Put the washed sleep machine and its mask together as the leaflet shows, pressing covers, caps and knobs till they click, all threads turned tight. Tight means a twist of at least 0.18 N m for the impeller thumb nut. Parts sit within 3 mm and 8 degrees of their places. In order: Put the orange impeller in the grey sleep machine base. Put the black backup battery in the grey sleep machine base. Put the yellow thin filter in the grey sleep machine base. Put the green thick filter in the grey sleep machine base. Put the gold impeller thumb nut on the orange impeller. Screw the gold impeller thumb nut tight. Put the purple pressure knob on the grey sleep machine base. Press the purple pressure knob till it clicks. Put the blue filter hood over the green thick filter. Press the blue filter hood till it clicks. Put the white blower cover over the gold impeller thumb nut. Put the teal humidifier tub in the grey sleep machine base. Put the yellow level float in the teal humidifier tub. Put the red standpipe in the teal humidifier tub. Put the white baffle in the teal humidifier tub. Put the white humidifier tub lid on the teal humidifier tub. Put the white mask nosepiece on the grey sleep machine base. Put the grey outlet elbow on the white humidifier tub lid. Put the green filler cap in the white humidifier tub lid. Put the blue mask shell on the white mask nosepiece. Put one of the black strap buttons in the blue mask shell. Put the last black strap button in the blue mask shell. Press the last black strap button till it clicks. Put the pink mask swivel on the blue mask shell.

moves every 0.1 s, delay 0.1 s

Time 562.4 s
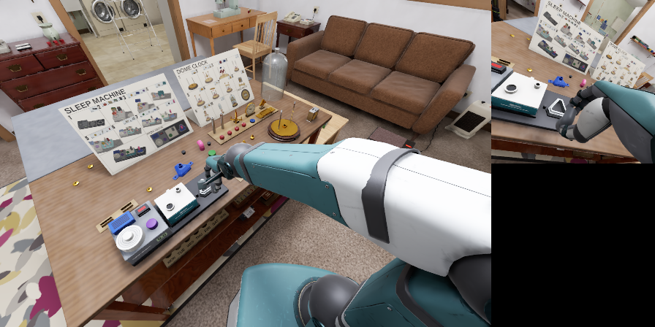C549 R475626340483598492459500591030t515523624i524568625m506569625e547531259 E507550

B539502543
B535502538
B531501533
B527501528
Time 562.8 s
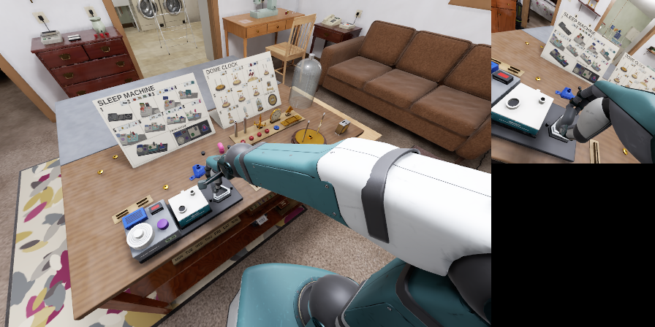C549 R475626340483598492459500591030t515523624i524568625m506569625e548531259 E507550

R501499500 B523501523
B519501519
B515500514
R500500500 B510500510
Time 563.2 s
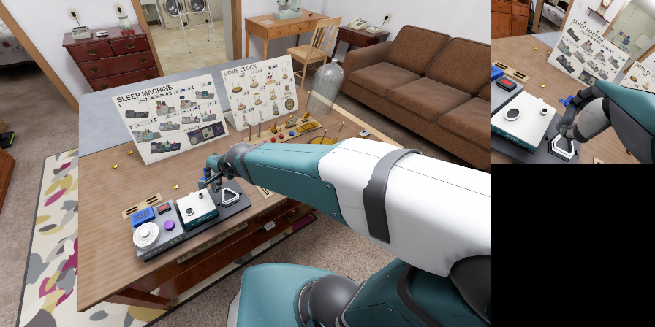C549 R476625340483598492459500591030t515523624i524568625m506569625e548531259 E507550

B506500506
hold
hold
hold
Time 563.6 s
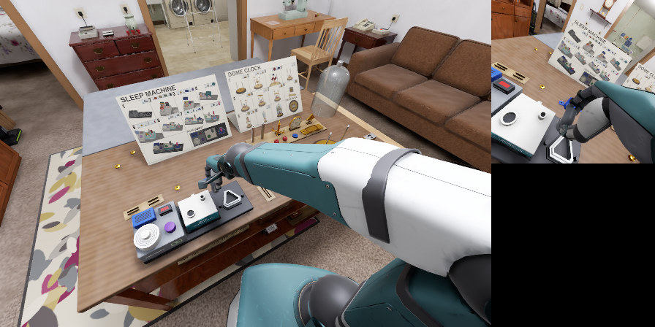C549 R476626341483598492459500591030t515523624i524568625m506569625e548531259 E507550

hold
hold
hold
hold
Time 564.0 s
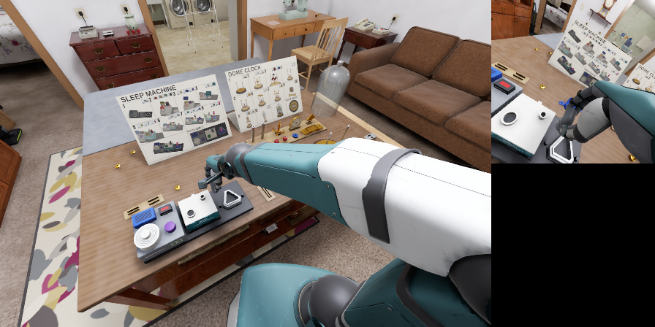C549 R476625341483598492459500591030t515523624i524568625m506569625e548531259 E507550

Rt502510498i498493498m500496498
hold
hold
R494502500500499500500
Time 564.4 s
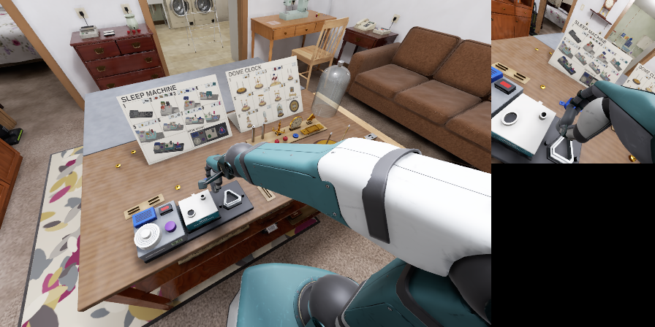C549 R476625341483598492459500591030t516523624i523568625m506568624e548531260 E507550

R487504499500498500500
R479506498500496501500
R475506497500496501500
R477506497499496501500
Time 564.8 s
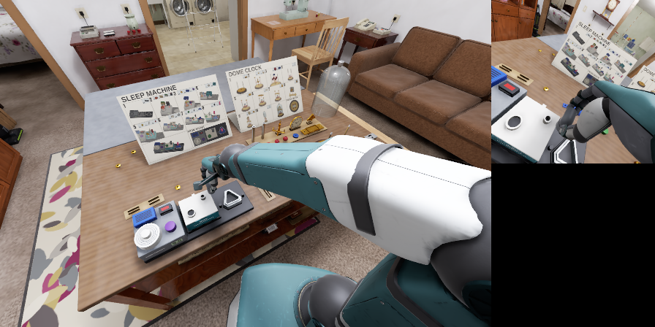C549 R471627340483598491456500590030t516523624i523568625m506568624e545532263 E507550

R483505497499497500500
R490502497
hold
R499500499501500501500
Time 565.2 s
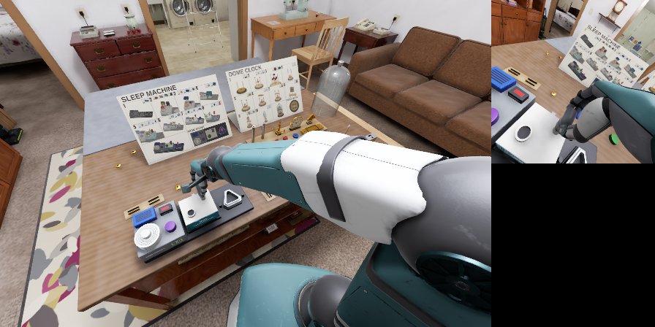C549 R463629339483598490452501588030t516523624i523568625m506568624e541532266 E507550

hold
R500500500500500500500
Rt500510498i500494499m500498500
hold
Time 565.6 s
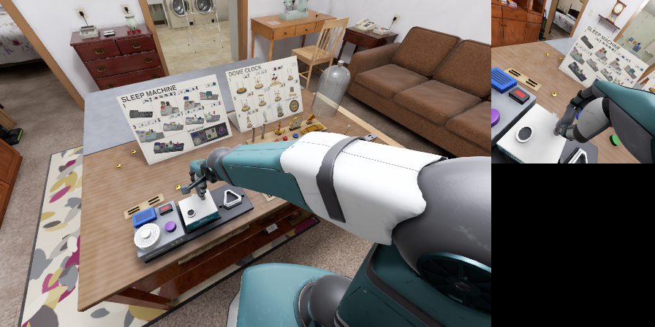C549 R463629339483598490452500588030t516523624i523568625m506568624e541532266 E507550

hold
hold
hold
hold
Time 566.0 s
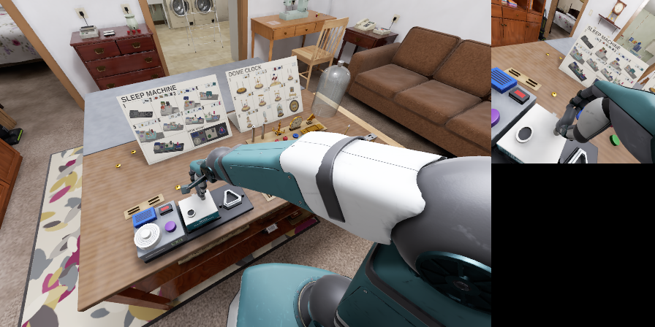C549 R463629339483598490452500588030t515523624i524568625m506569625e541532266 E507550

hold
R501502500
R501505500500501501500
R501508500
R502509500499501501500
R501509500
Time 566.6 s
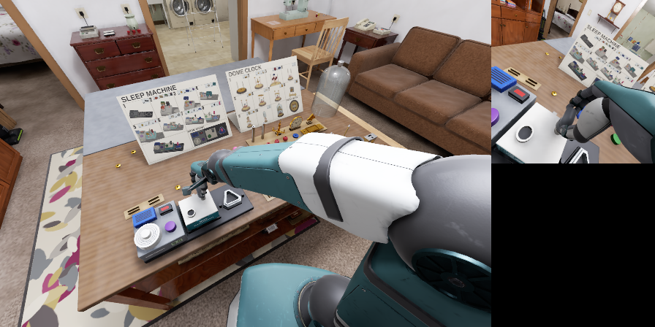C549 R463631339482598490453500588030t515523624i524568625m506569625e540532267 E507550

R501508500
R500505500500500500500
R500503500
hold
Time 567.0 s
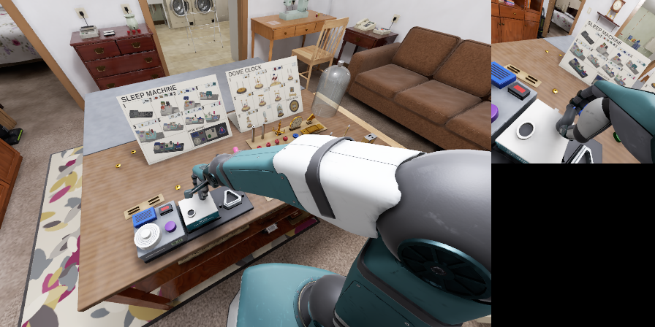C549 R464635339482598490453500589030t515523624i524568625m506569625e539532268 E507550

hold
hold
R500501500
R500502500
R500504500
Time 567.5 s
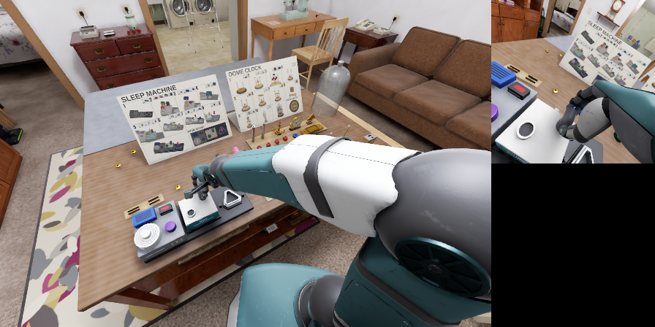C549 R463635339482598490453500589030t515523624i524568625m506569625e539532269 E507550

R501505500
R501504500
R500503500
R500503500
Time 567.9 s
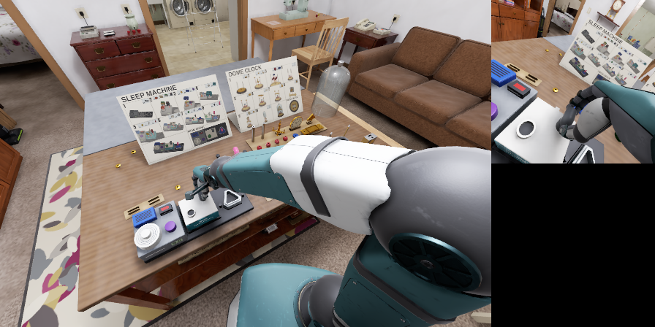C549 R464636339481598490453500589030t515523624i524568626m506569625e538533269 E507550

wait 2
Rt502519495i498489497m500492497
Rt504531490i498483495m500486495
Rt504536486i497480493m499484493
Ri497479493m499483493
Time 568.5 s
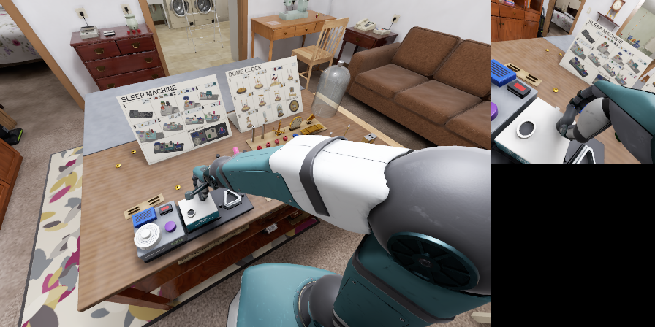C549 R463636339481598490453500589029t515524624i524568625m507568625e538533270 E507550

R501504500
R501505499
R501507499m499484494
R501508499
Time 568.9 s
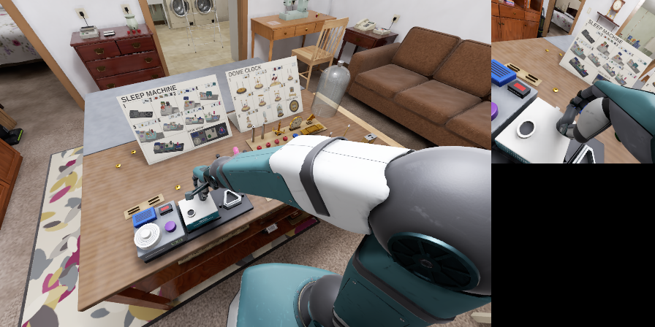C549 R463636339481598490454500589028t515525624i523568625m506568624e538533270 E507550

R501510499
R501511499
R502512498
hold
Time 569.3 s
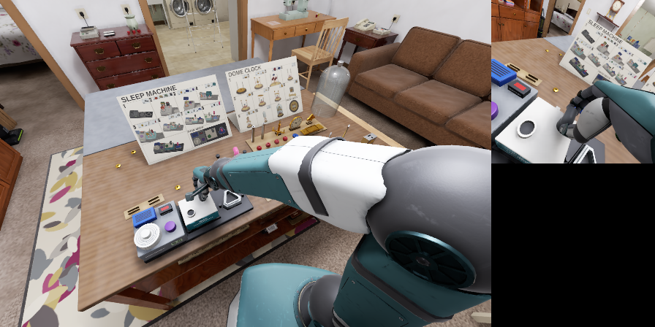C549 R463637339481598490454499589029t515524624i523568625m506568624e538533270 E507550

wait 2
R501510499
R501508499
R501506499
R501504499
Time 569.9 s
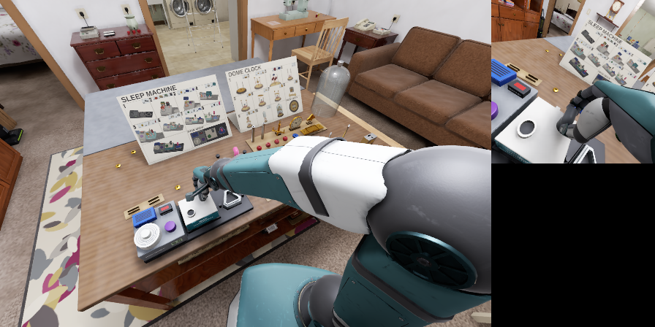C549 R463637339481598491454499589029t516525624i523568625m506568624e538533270 E507550

R501502500
R501501500
R501501500
hold
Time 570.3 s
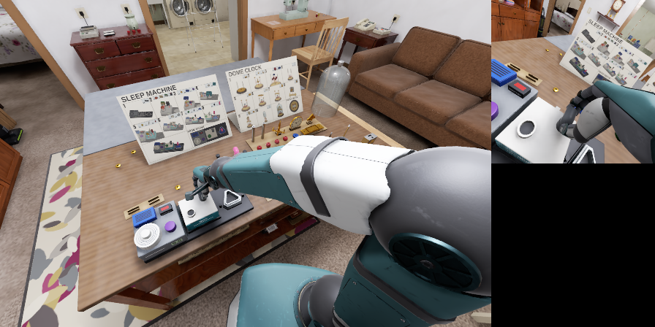C549 R464636339482598490453500589028t516525624i523568625m506568625e538533269 E507550

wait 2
R501500500
R501498500
R500497501
R500497501
R500498501t504536486i498481493
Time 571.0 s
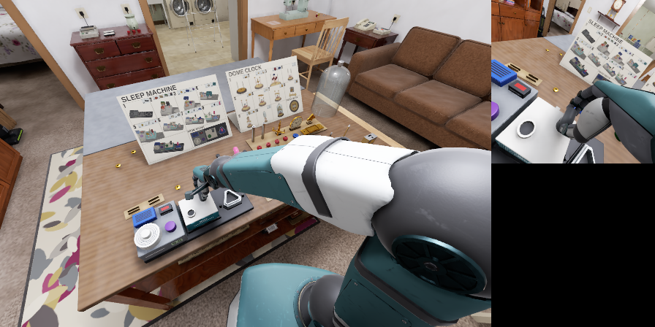C549 R464636339482598490453501589028t515525624i523567625m506568625e539532269 E507550

hold
hold
R500501501
R500503501
R501504501
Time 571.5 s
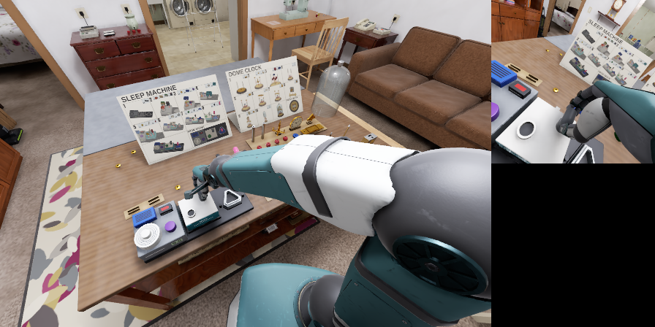C549 R463636339482598489453501588027t515525624i523567625m506567625e539532269 E507550

R501505501
hold
hold
hold
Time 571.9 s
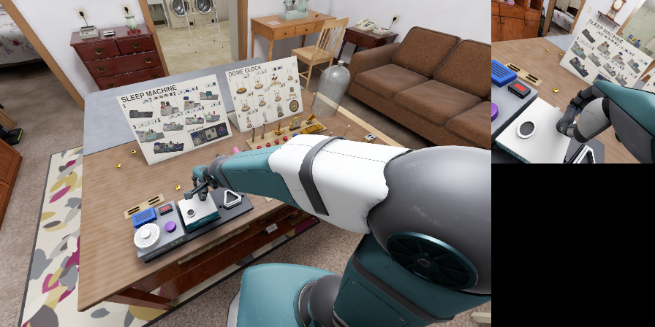C549 R463636339482598489453501588027t515526624i523568625m506568625e538533270 E507550

Rt502518495i499490497m500491497
R502504500t500499500i500499500m500499500
Rt500498500i500502500m500502500
Rt500496500i500504500m500504500
Rt500493500i500506500m500507500
Ri500506500m500507500
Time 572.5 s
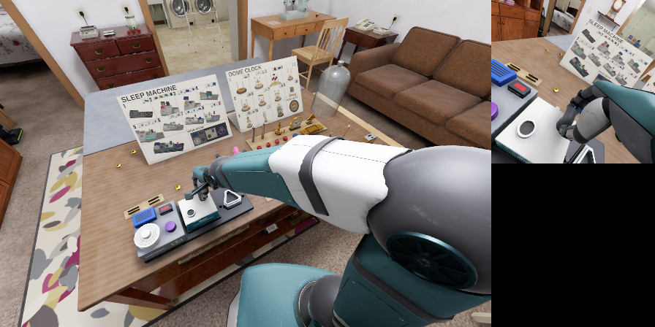C549 R463637339482598490453501588034t516522624i523571626m506571625e538533270 E507550

Rt500497501i501503500m500502500
Rt500500501i501500500
R500499500
R500498500t500501500m501499500
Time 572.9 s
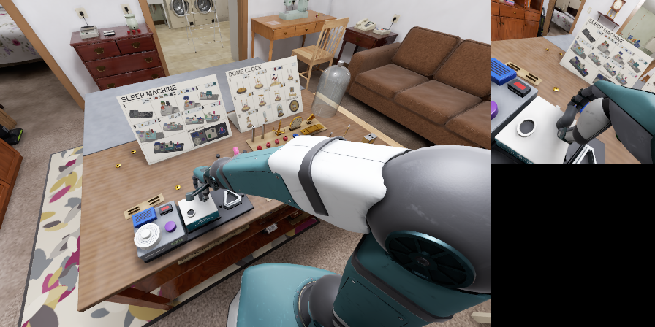C549 R464637339482598490453500589043t515518625i524575626m506575625e538533270 E507550

R500494500
R500489500
R500484500
R500480500
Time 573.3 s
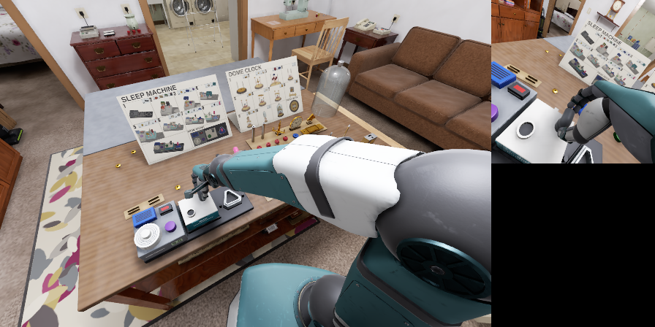C549 R464634339482598490453500589042t515518624i524575626m507575625e539532268 E507550

R500480500
R500484500
R500490500
hold
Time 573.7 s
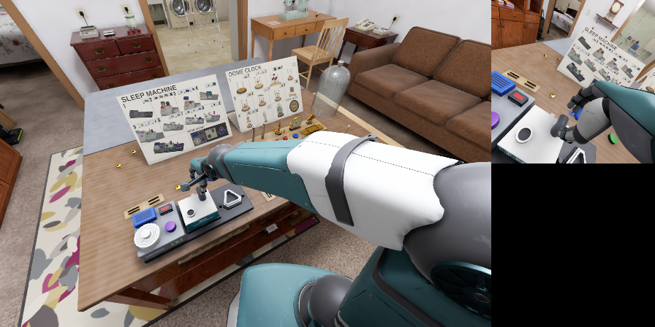C549 R464626339482598490453500589042t515518624i524575626m507575625e542532265 E507550

R500499500
hold
hold
R503501506500502500500t500497500i500503500m500504500
R507502514500504500500
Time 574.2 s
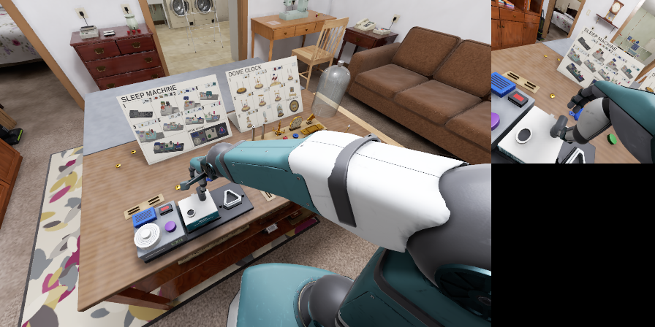C549 R464626339482598490454500589042t515518624i524575626m507575625e543532265 E507550

R513504524500506500500
R519506534500508500500
R526508541500510500500
R531509545501511500500
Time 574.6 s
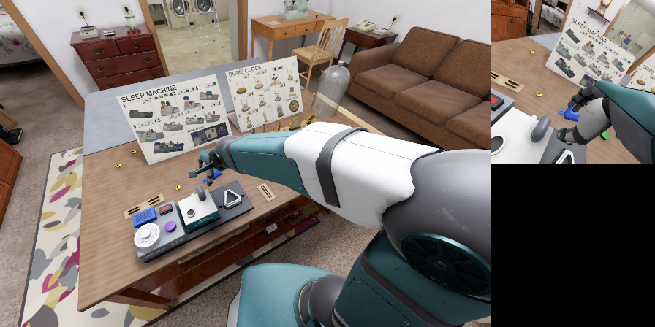C549 R470628351481598492463501593047t515516624i524578626m507579625e541532268 E507550

R534512546501512500500
R535515545500511500500
R537520542500511499500
R538523539501510500500
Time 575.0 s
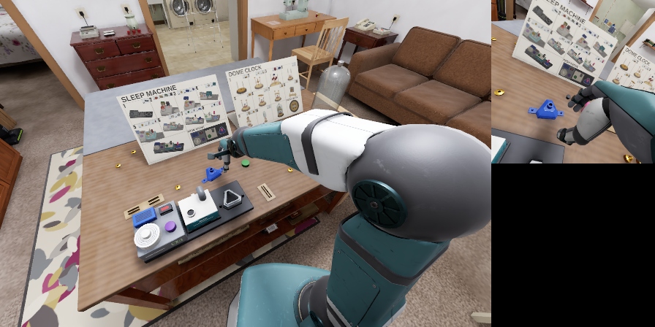C549 R483633370480598495479501598048t515516624i524578626m507579625e538534278 E507550

R538525537501510500500
R539526536501510500500
R538524533501509499500
R535521528501508499500
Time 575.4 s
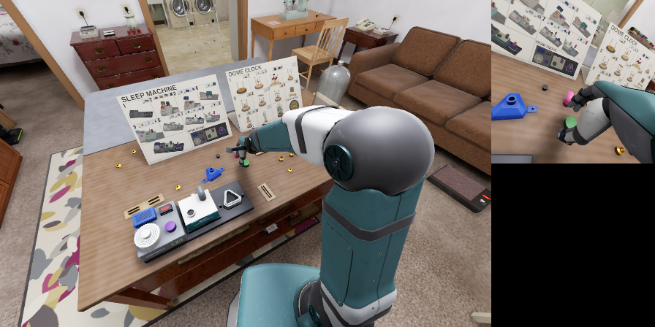C549 R498644385479598498494501600048t515516624i524578626m507579625e537538290 E507550

R527516519501506500500
R519510512501504500500
R511505506
hold
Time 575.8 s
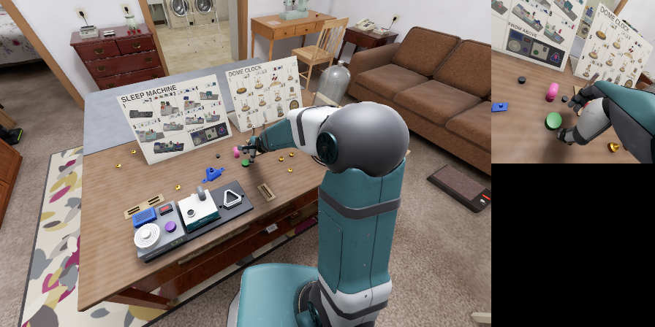C549 R507650392480598500502500600048t515516624i524578626m507579625e538541298 E507550

hold
hold
R501500500
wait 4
R497502500
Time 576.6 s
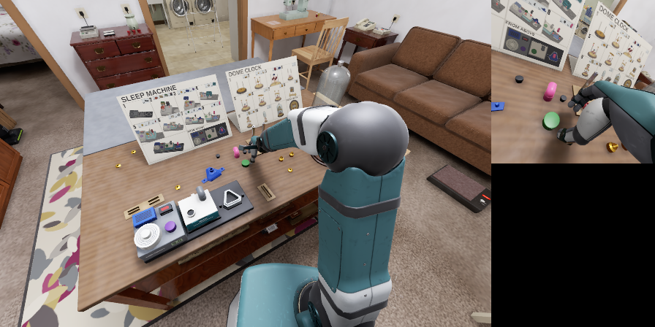C549 R508650393480598501502500600048t515516624i524578626m507579625e538542299 E507550

R494504500500499500500
R491507499500498500500
R488509499500497500500
R488512499
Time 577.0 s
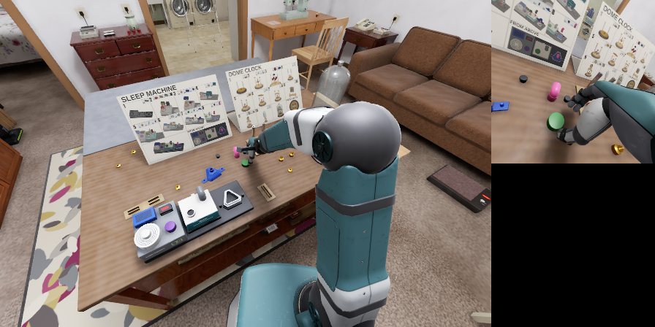C549 R505653392480598500500500600048t515516624i524578626m507579625e537542300 E507550

R491513499500498500500
R495512499
R497510499
R499507500
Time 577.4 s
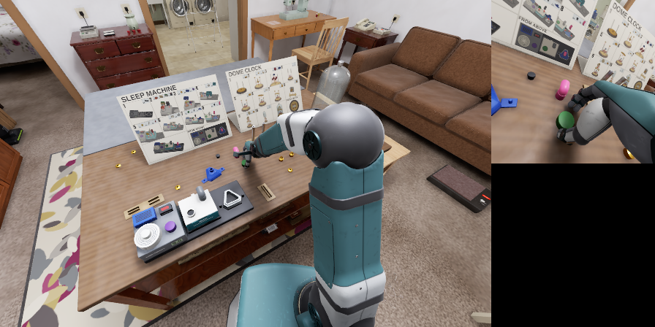C549 R502658392480598500497500600048t515516624i524578626m507579625e535545303 E507550

R500505500
hold
hold
Rt500506500i500494500m500495500
hold
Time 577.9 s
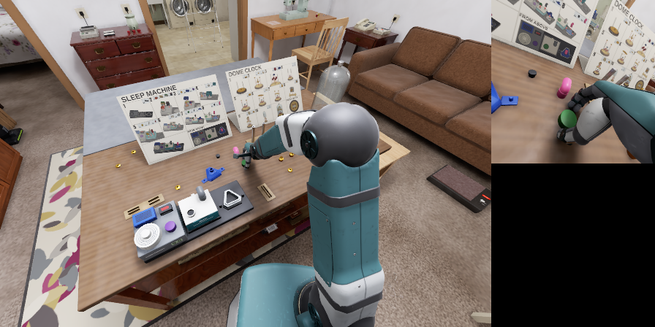C549 R502659392480598500497500600048t515516624i524578626m507579625e534546305 E507550

Ri500494500m499495500
Rt500504500i500494500m499495500
Rt500504500i500494500m500495500
Rt500504500i500494500m500495500
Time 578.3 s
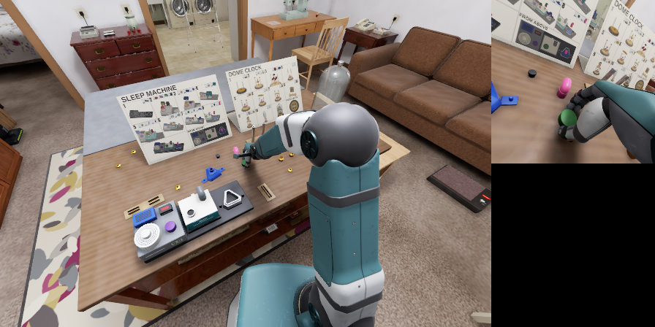C549 R502659392480598500497500600035t515522624i524570626m506574625e534546304 E507550

Rt500499500i500499500m500495500
Rm500495500
Rm500495500
Rt500503499i499497499m500500499
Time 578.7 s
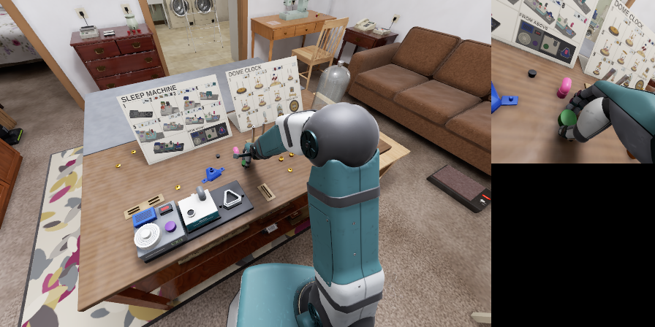C549 R502659392480598500497500600032t515521625i524568626m506568625e534546304 E507550

Rt500510498i499494498m500499499
Rt501516497i499492498m500496498
Rt501518496i499491498m500493498
hold
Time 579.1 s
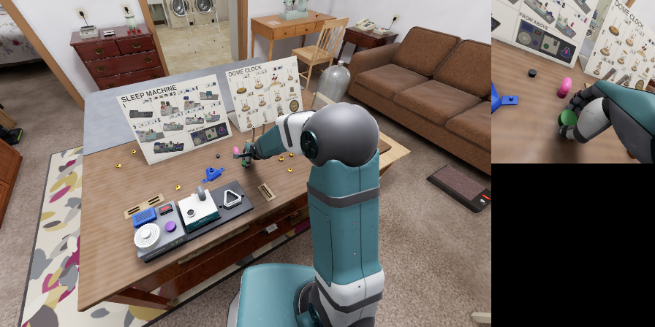C549 R502659392480598500497500600029t515523624i524567625m507567625e534546305 E507550

Rt501516497i499490498
hold
hold
R500497500
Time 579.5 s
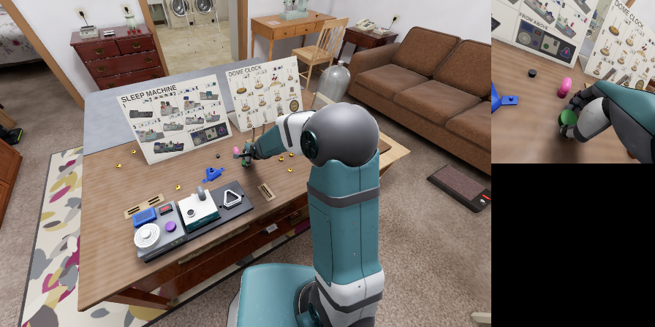C549 R502659392480598500497500600028t515523624i525567626m507567625e534546305 E507550

R500493500
R500485500
R500476500
R500464500
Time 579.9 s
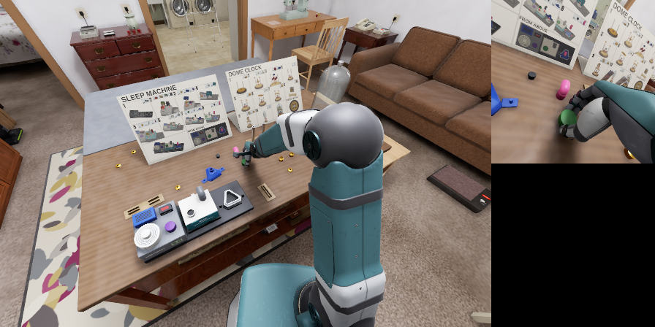C549 R502656392480598500497500600028t515523625i525567626m507567625e535544302 E507550

R500454500t502516496
R499448499
R498447498
R491453493499498500500
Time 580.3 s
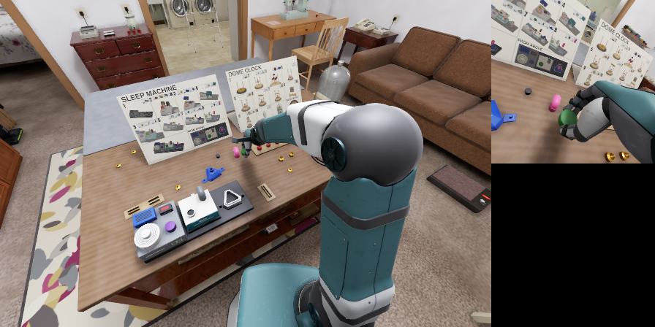C549 R501638392480598500497500600028t515523625i525567626m507567625e538539293 E507550

R483463487500496500500
R474477478500493500500
R466488470500491500500
R462496464500490500500
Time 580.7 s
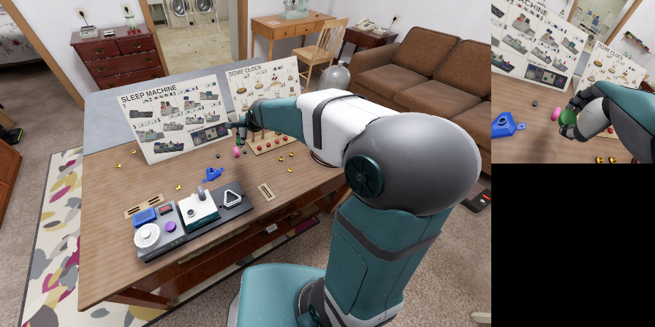C549 R495622386480598499491500600028t515524624i525567626m507567625e539535283 E507550

R461499460499489500500
R462500457499488500500
R463500455500488500500
R466500454500489501500
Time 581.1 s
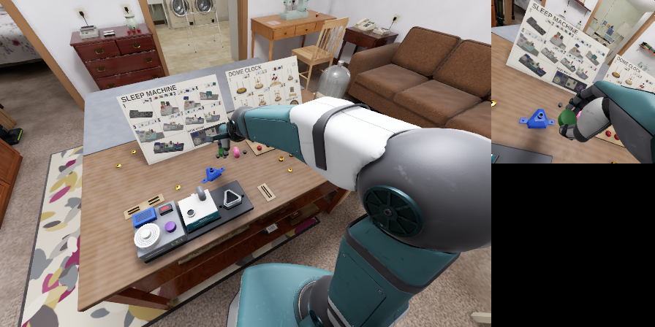C549 R482620372481598496478500597028t515524624i525567626m507567625e539533275 E507550

R468500453500489501500
R471501452499488500500t503516496i498490497m499494498
R474501452499488500500
R476500451499489500500
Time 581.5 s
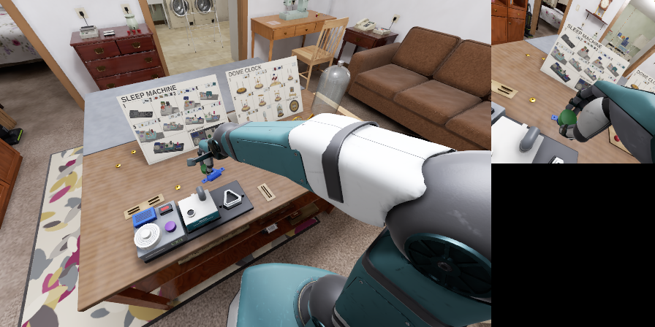C549 R467620351482598493459499591028t515524625i525567626m507567625e542532267 E507550

R479501451499489500500
R483507456500490500500
R486514462500491501500
R490521472500494500500
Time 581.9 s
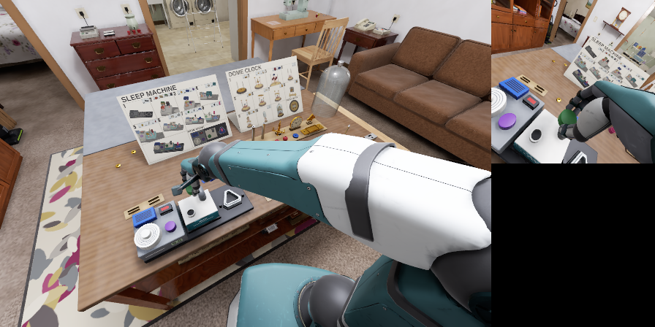C549 R459622331483598490445500584028t516524625i524567626m506567625e545532262 E507550

R494527481499496500500
R496525490
R498519496
R500510499
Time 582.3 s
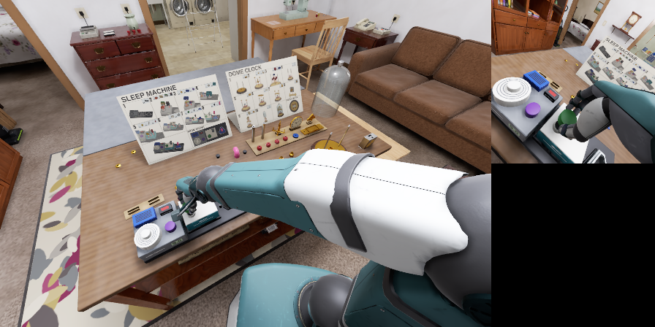C549 R457632323484598488440500580028t516524625i524567626m506567625e543532263 E507550

Rt500516496
hold
R500500500
hold
